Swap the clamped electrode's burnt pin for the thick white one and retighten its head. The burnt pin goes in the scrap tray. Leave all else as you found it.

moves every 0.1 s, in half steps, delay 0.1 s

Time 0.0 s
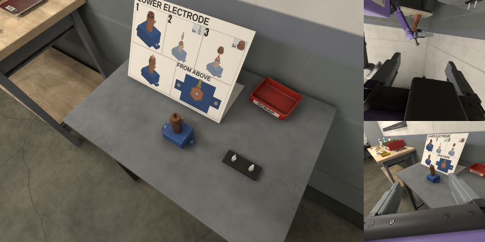C559 R509592239467515593594499534094e536649136 L388582266594519470531495595094e290617229

hold
B505500497
B516500488
B531499476
R505504509 B545499465
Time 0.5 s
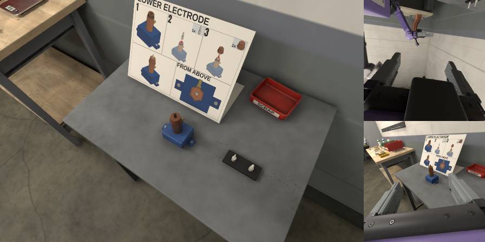C559 R511592240469514594595498532094e536649137 L390581269593519468533494594094e291617234

B554498459
L505502505 B557498457
B555498458
B548498464
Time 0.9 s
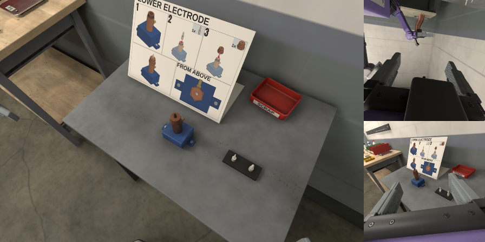C559 R527592251480515597598499520094e538649143 L411582294588519457544495589094e306617267

B536499472
L497498495 B521499485
L493496493
hold
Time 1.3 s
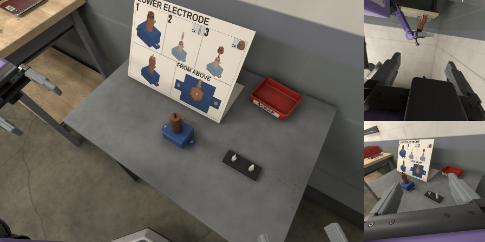C559 R537593255487515598599499513094e540649148 L424582307585519451551495586094e320617291

hold
hold
hold
R497506520494500499494 L517506507507502505500
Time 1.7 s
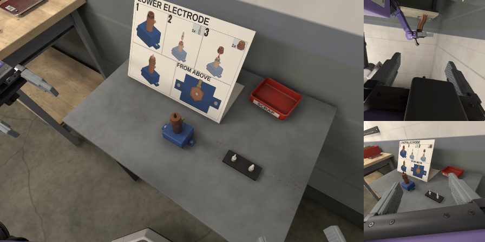C559 R536592255487515598599499513094e540649148 L423582306585519451550495586094e320617291

R491510541484500497481 L537512510516502513494
R488520573474500498500 L567524521529504523500
R486528597464498496487 L590534531536506530489
R482536611460498495500 L604540535543508535500
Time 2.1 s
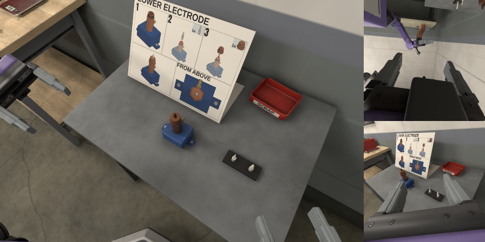C559 R534595263487525596599499514063e545642150 L431584309582532452553489584083e324611294

R479540614456498495487 L607544538544510538496
R477544614456500495500 L605546538546510540500
R480550612456500495488 L605548538544512542495
R481558604459500493500 L605550540544514542500
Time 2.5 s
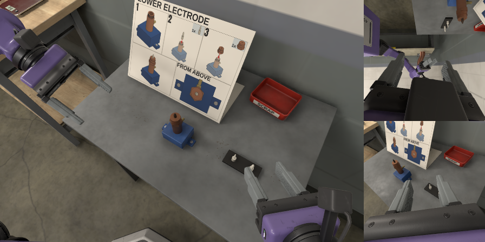C559 R531602284487551585599500515037e555621166 L450592315567563460562481576074e342593302

R483562588461500494495 L603552539542516541496
R490560561468500495500 L601556539542518541500
R494550534478500498500 L597560538542518543496
R498530512 L591566535539520545500
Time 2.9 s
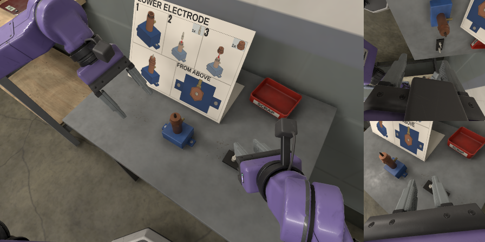C559 R528613299489570571599500516032e557607185 L469602323543586474575482563066e368581304

R500514502496500499500 L586572534537520545496
L572582530533520544500
L554586527530518539500
L532574517525516532500
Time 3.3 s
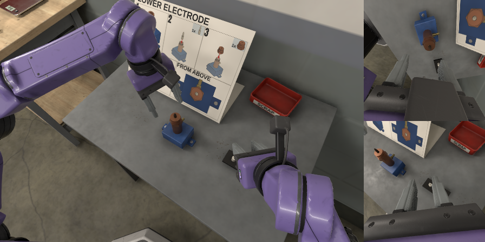C559 R528616300489572568599500516032e557606188 L484615329514599490587493550062e399579300

L514556510518512523500
L503530505
L499514504503502505497
L498502502502500502497
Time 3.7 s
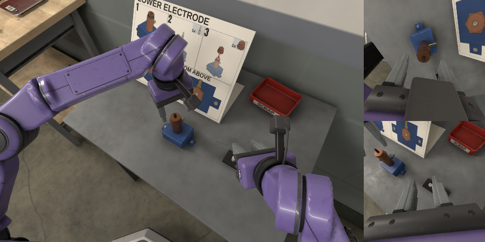C559 R528616300489572568599500516032e557606188 L487625331500600500590500543062e411582297

hold
L500500500500500500500
hold
L500500500
